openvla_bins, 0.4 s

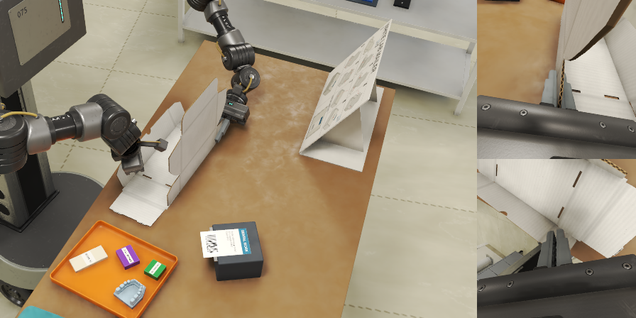R -267 8 1572, 2 31 95, 22 93 -31, 3. L -66 -65 1766, -42 85 -33, -90 -34 27, 3. Base. Camera 2067, 7 -70 -71

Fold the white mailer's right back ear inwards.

145 180 104 177 179 204 0 128 128 128 128 128 128 0 128 128 128
